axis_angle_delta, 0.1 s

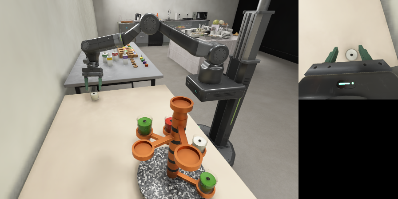R 808 -18 93, 6 49 -87, 99 -13 0, 66. Camera 628 842 502, -16 -84 -51, -98 18 0

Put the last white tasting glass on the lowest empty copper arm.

position: 0.8 -1.7 -0.6; rotation: 0.28 -0.73 -0.63 0.6
